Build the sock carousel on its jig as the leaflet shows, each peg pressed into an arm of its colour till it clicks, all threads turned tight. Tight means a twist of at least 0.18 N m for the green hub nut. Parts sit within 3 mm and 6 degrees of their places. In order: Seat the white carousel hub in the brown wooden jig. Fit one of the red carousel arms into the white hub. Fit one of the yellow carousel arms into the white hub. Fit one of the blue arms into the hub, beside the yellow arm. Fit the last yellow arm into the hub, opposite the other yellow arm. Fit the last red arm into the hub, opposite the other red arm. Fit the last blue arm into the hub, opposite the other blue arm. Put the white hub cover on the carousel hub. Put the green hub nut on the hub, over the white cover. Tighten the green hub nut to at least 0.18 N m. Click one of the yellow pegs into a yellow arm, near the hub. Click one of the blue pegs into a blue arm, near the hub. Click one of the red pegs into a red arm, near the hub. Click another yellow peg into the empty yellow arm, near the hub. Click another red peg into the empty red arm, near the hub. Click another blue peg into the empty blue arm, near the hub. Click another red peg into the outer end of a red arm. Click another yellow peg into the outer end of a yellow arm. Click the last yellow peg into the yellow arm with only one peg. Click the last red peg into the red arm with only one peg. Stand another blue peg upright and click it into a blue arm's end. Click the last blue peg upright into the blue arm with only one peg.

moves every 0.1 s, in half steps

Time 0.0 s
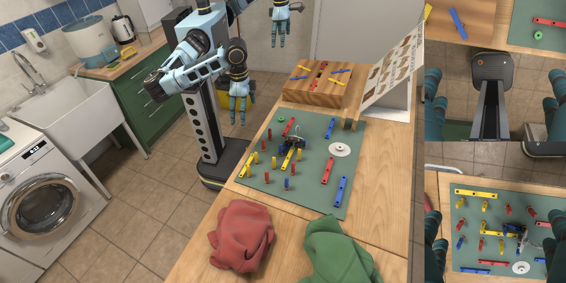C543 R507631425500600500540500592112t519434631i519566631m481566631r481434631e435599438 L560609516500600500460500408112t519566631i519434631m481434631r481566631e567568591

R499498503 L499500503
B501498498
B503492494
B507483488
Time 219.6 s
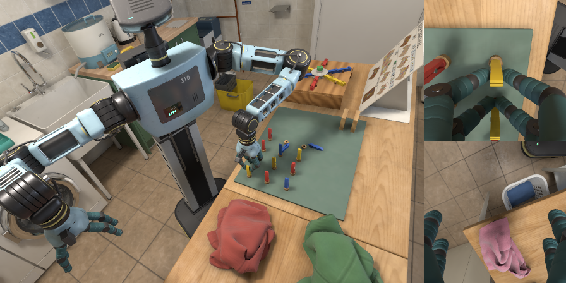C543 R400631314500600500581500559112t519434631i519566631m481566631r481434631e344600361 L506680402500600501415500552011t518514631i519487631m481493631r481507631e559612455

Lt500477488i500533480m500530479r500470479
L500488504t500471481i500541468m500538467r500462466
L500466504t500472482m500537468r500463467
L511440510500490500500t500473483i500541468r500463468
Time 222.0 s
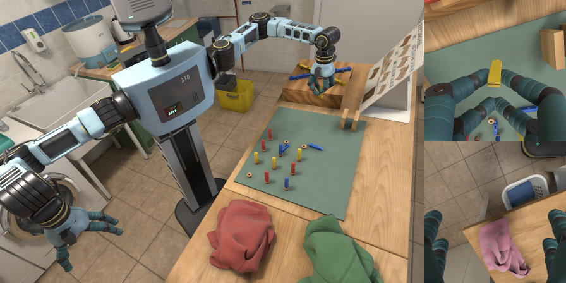C543 R400631314500600500581500559112t519434631i519566631m481566631r481434631e344599361 L592654471499600499572500431005t518510630i519489631m481495630r481504630e538595525

L595494621501386497500e502506499
L592494623501384497500
L591494626504384498500
L584494622504388498500
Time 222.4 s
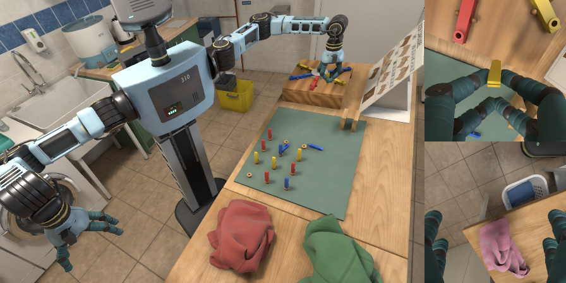C543 R400631314500600500581500559112t519434631i519566631m481566631r481434631e344599361 L609653491499600499600501492005t518510630i519489631m481495630r481504630e540596524

L577494614504396498500
L561504595504416498500
L542516567503442497500
L523522540503466497500
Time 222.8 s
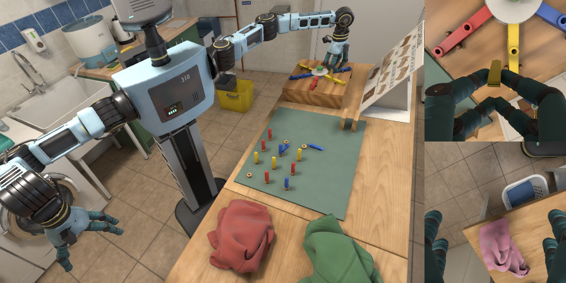C543 R400631314500600500581500559112t519434631i519566631m481566631r481434631e344599361 L620654508499600499591501542005t518510630i519489631m481495630r481504630e545596519

hold
hold
hold
L499498503
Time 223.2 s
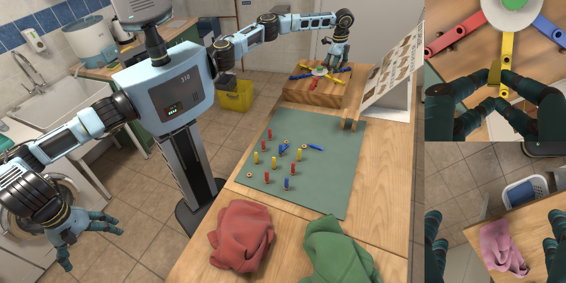C543 R400631314500600500581500559112t519434631i519566631m481566631r481434631e344599361 L622656510500600500588500548005t518510630i519489631m481495630r481504630e545596518

hold
Lt500474485
L501500502
L507502506499500503500
L513504509496500506500
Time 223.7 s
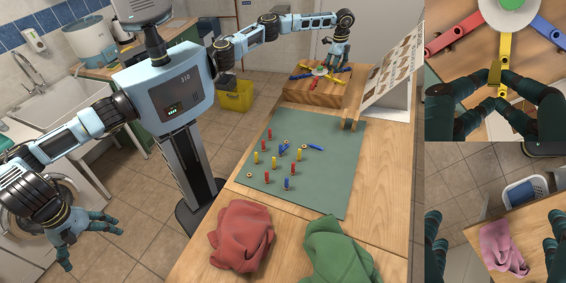C543 R400631314500600500581500559112t519434631i519566631m481566631r481434631e344599361 L622656511499600500588501548005t518510630i519489631m481495630r481504630e546596517

L518506511497500508500
L520506511497500508500
L514506507
L506504504499500503500
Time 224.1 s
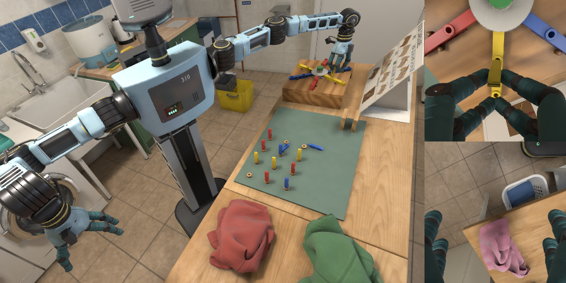C543 R400631314500600500581500559112t519434631i519566631m481566631r481434631e344599361 L626657512495600498587506548005t518510630i519489631m481495630r481504630e552598510

L501504502
L497504503
L498508501t501475485i500542465
L498514501
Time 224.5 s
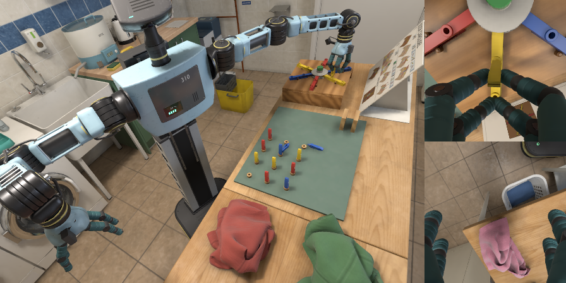C543 R400631314500600500581500559112t519434631i519566631m481566631r481434631e344599361 L626658512495600498587506548005t518510630i519489631m481495630r481504630e553598509

L498518501
L498520501
L499522503
L502524504
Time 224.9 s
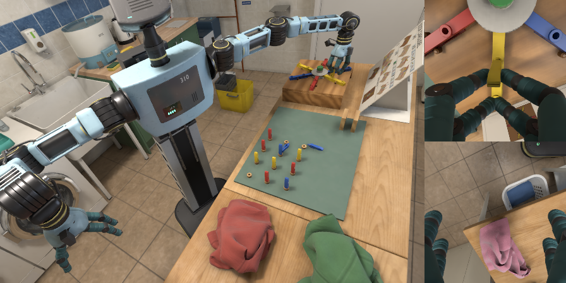C543 R399631314500600500581500559112t519434631i519566631m481566631r481434631e344599361 L625661512495600498587505548005t519510629i519489630m481495630r481504630e553598508

L502522504
Lt499473484i500540469
hold
hold
L503508503
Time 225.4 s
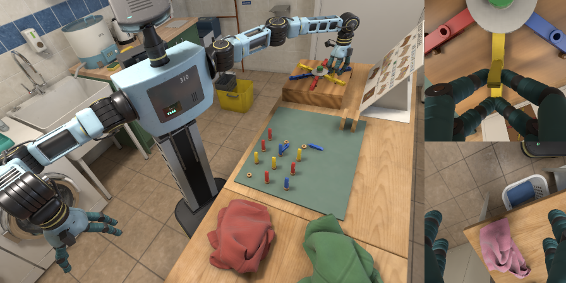C543 R399631314500600500581500559112t519434631i519566631m481566631r481434631e344599361 L625661512495600499587505548004t518510629i519490630m481495630r481504630e553599508

L502500504
L501496502
L501492502
hold
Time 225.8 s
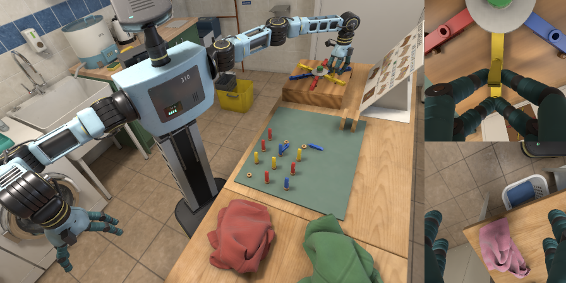C543 R400631314500600500581500559112t519434631i519566631m481566631r481434631e344599361 L626661512494600498587506548005t518510629i519489630m481495630r481504630e553599508

hold
hold
hold
hold
L498500501t500479488i500533478m500530478r500470478
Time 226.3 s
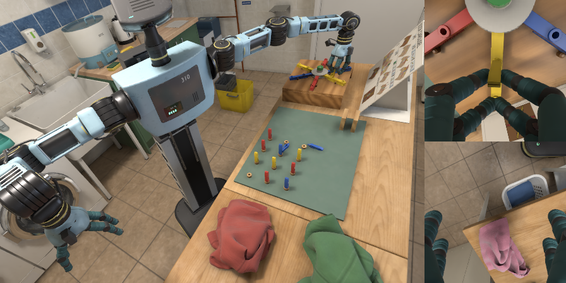C543 R400631314500600500581500559112t519434631i519566631m481566631r481434631e344599361 L626660512495600498587506548005t518510629i519489630m481495630r481504630e553598508

L498502501t500492497i500512495m500511494r500489494
L498502501t500501500i500499500m500499500r500501500
Lt500503500i500497500m500497500r500503500
Lt500505500i500496500m500495500r500504500
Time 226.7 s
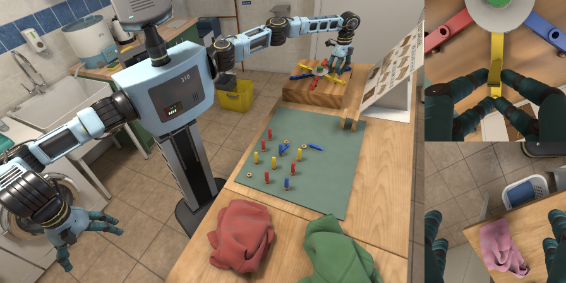C543 R400631314500600500581500559112t519434631i519566631m481566631r481434631e344599361 L626660512495600498587506548009t518512630i519487631m481493630r481506630e553598508

L498496501t500508500i500494499m500490500r500510500
L498476501t500506501i500495500r500510501
L496452500t500502501i500497500m500493500
L491432495r500504500
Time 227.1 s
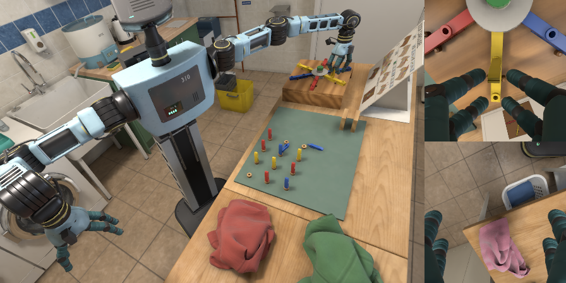C543 R400631314500600500581500559112t519434631i519566631m481566631r481434631e344599361 L626659512495600498587506548021t518519630i519482631m481484630r481515631e552598509

L486426484500502500500m500498500
L470444459500510500500m500499501
L450470428500516500500r500501500e462498551
L429496398500522500500e454502558
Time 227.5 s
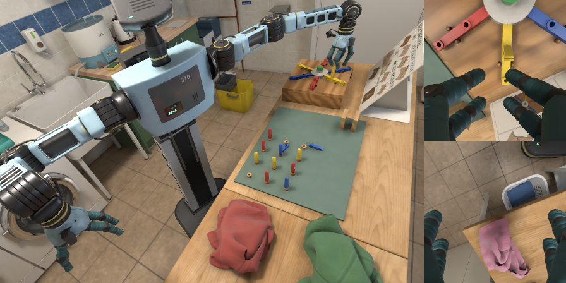C543 R400631314500600500581500559112t519434631i519566631m481566631r481434631e344599361 L623648508495600498589505546021t518519631i519481631m481482631r481518631e549596514

L414510379497526499500e457504550
L406518367497530499500e467504537
L402522362496530500500
L401522361496532502500
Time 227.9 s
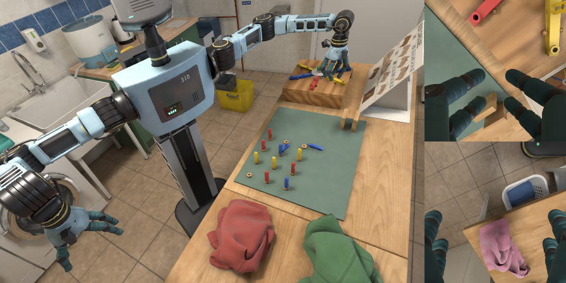C543 R400631314500600500581500559112t519434631i519566631m481566631r481434631e344599361 L608650485497600499595503530021t518519631i519481631m481482631r481518631e542597521

L402522362496530502500
L402522362496530502500
L404522362498530501500
L404520362498532501500
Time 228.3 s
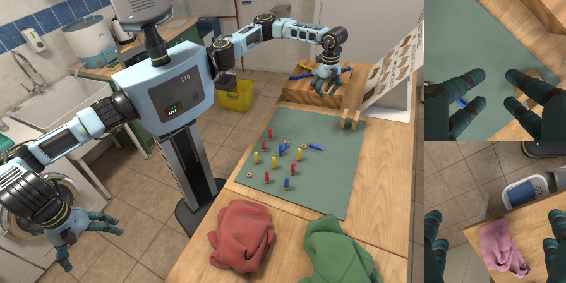C543 R400631314500600500581500559112t519434631i519566631m481566631r481434631e344599361 L592654461498600500599502512021t518519631i519481631m481482631r481518631e544596520

L404520362498532501500
L402522362498532501500
L403522364498530501500
L404522362497530499500
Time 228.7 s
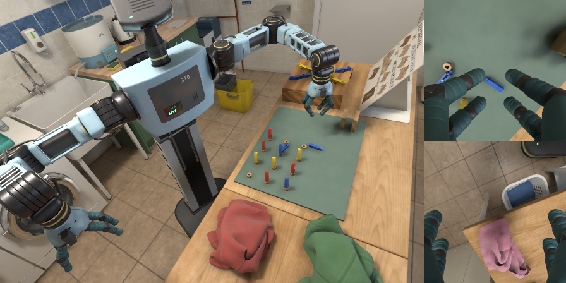C543 R400631314500600500581500559112t519434631i519566631m481566631r481434631e344599361 L576657438498600500600502494021t518519631i519481631m481482631r481518631e552598510

L404520362497530499500e555512395
L404522362497530499500e551510380
L404520363498532501500
L404522363497532499500
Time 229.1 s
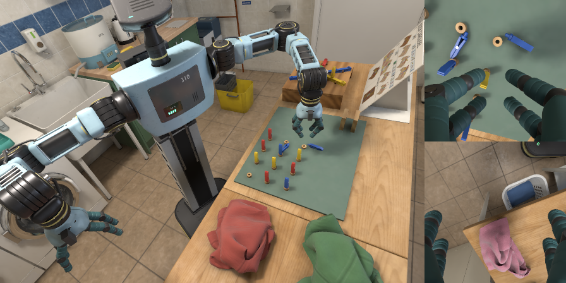C543 R400631314500600500581500559112t519434631i519566631m481566631r481434631e344599361 L560661414499600500597501477021t518519631i519481631m481482631r481518631e561600490

L404520363497532499500
L403522364497530499500
L403520366497530499500
L409522374497528499500e478512356
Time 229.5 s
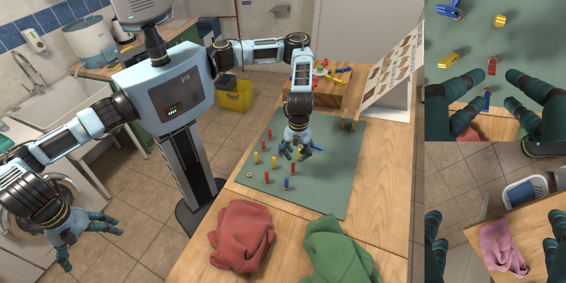C543 R400631314500600500581500559112t519434631i519566631m481566631r481434631e344599361 L545665390500600501591500459021t518519631i519481631m481482631r481518631e562603465

L421524391497524499500
L445532424497518499500
L467536456
L485528482
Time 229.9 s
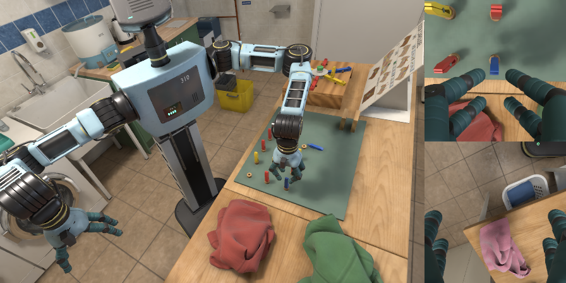C543 R399631314500600500581500559112t519434631i519566631m481566631r481434631e344599361 L534669376500600501586500450021t518519631i519481631m481482631r481518631e558605447

L494516496498502501500
hold
hold
hold
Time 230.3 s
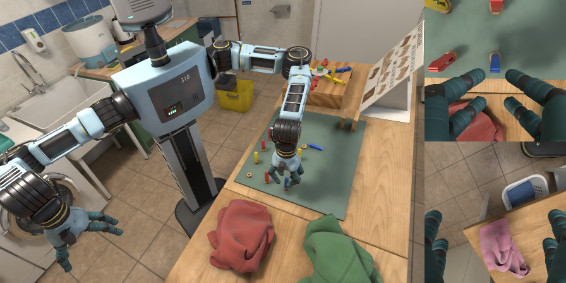C543 R400631314500600500581500559112t519434631i519566631m481566631r481434631e344599361 L533672374500600500586500448021t518519631i519481631m481482631r481518631e557606446

L498516501
L498534501500502500500t500496500i500504500m500506499r500496500
L498546501m500506499
L501546502t500496500i500504500m500505500r500496500
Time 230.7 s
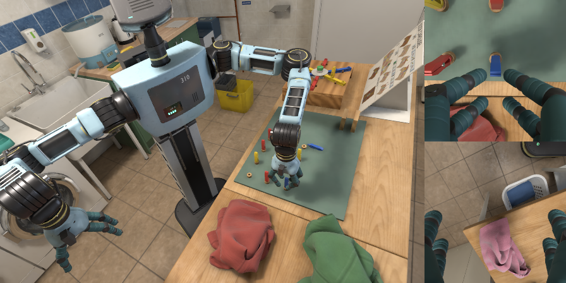C543 R400631314500600500581500559112t519434631i519566631m481566631r481434631e344599361 L533676374500600500585500448016t518516631i519484631m481485631r481516631e557608445

L499530503t500496500i500504500m500504500r500496500
Lt500496500i500504500m500504500r500496500
L499504503t500496500i500504500m500505500r500496500
Lt500501500i500499500m500504500r500496500
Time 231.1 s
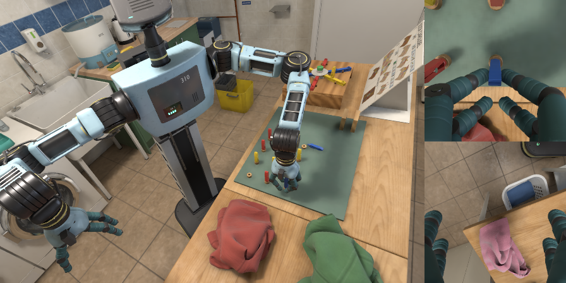C543 R400631314500600500581500559112t519434631i519566631m481566631r481434631e344599361 L533680374500600500585500448009t518512631i519487631m481490631r481512631e556609445

Lm500504500r500496500
Lm500504500r500496500
Lr500496500
Li500501500m500501500r500499500
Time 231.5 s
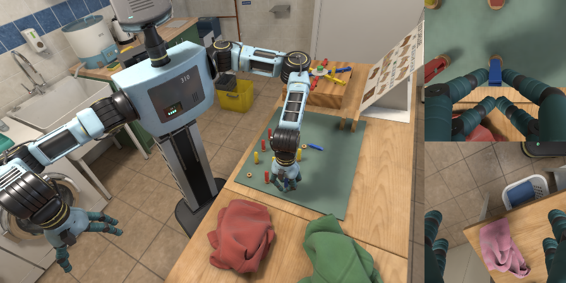C543 R400631314500600500581500559112t519434631i519566631m481566631r481434631e344599361 L533680374500600500585500448012t518514631i519486631m481494631r481508631e556609445

L502486504t500487495i500519492m500518490r500482491
L502464504t500495500i500505500m500502500r500496500
L507438515500494500500t500496498i500507497m500508496r500491496
L514414535500486500500t500485492i500524487m500525485r500476485
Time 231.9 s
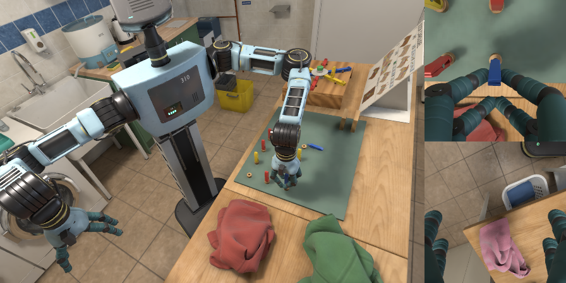C543 R400631314500600500581500559112t519434631i519566631m481566631r481434631e344599361 L533674375500600500586500449007t518511631i519488631m481494631r481506631e557608446

L524402562500476500500t500475485i500538473m500538470r500463470
L535406585500468500500t500474483i500540469m500539465r500461466
L545426607501460502500m500539466
L554454627501452502500
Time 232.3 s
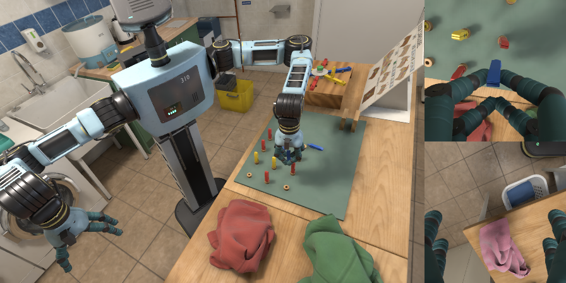C543 R400631314500600500581500559112t519434631i519566631m481566631r481434631e344599361 L539659389500600499594499467005t518510629i519489630m481496630r481505630e562601460

L559476643503446501500t500475485
L563488652503442501500
L563492656503440501500
L564494658503440501500
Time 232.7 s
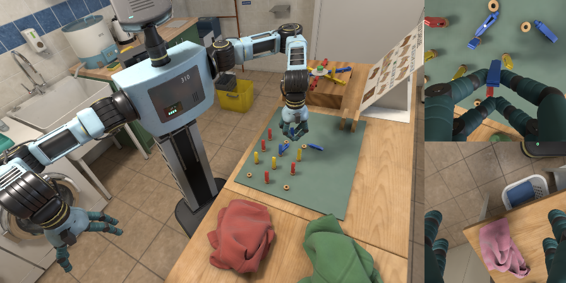C543 R400631314500600500581500559112t519434631i519566631m481566631r481434631e344599361 L550657414500600499600500500005t518509629i519488630m481496630r481505630e561600487

L564492658503438501500
L564492658503438501500
L564492658503438501500e414490634
L564494658503440501500e405496618
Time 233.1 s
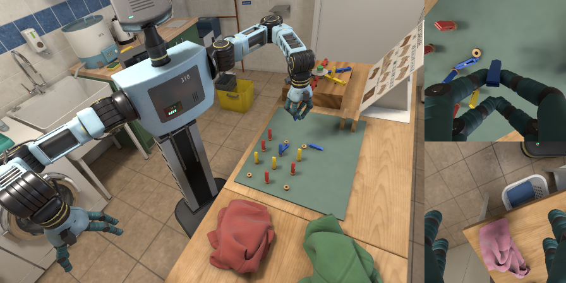C543 R400631314500600500581500559112t519434631i519566631m481566631r481434631e344599361 L561655440500600499594500535005t518509629i519488630m481496630r481505630e549597514

L563494656503440501500
L563494656502440499500
L563494656502438499500
L565492657502438499500e413496555
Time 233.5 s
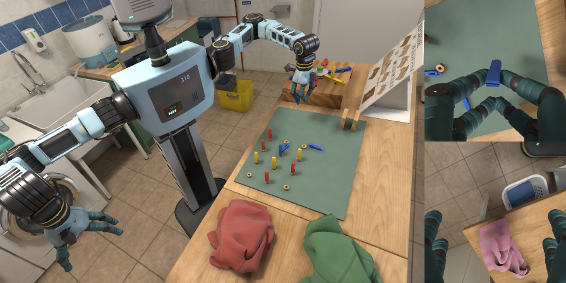C543 R400631314500600500581500559112t519434631i519566631m481566631r481434631e344599361 L572654466500600499575501566005t518509629i519488630m481496630r481505630e532596530

L564492658503438501500e430504539
L564492658503440501500t501476486i500540468
L564494658502440499500
L564494658502440499500e469500514
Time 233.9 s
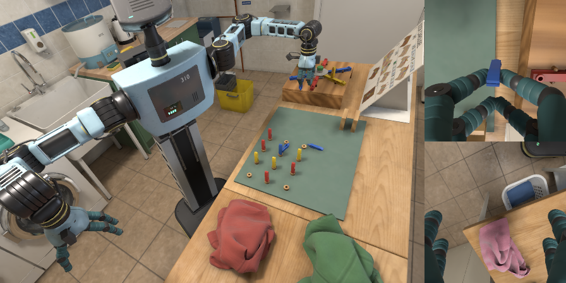C543 R400631314500600500581500559112t519434631i519566631m481566631r481434631e344599361 L583653493499600499548501588005t519509629i519488630m481496630r481505630e521596535

L564492658504438498500e483502506
L564492658504438498500
L560494651504442498500
L554496638502446499500
